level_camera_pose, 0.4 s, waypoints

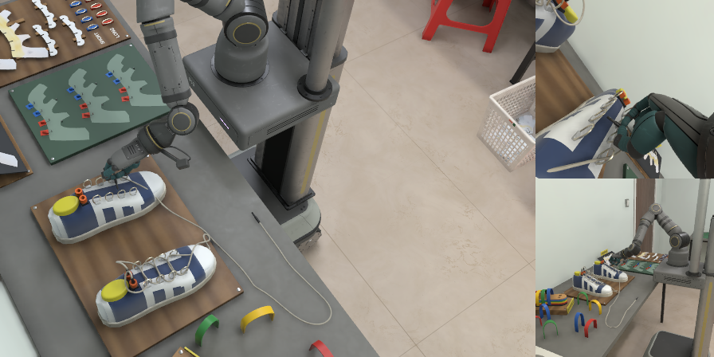R -236 1189 767, -41 91 -4, -77 -37 -53, 0, tips 15 32 91, 16 45 92, 5 38 53. Base. Camera 2103, 8 83 55, 100 -9 0
R441797442459591496423463447000t500500500i500500500m500500500 B500500500

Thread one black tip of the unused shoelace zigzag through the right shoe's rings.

R443801438474593473425463445000t500506497i501493496
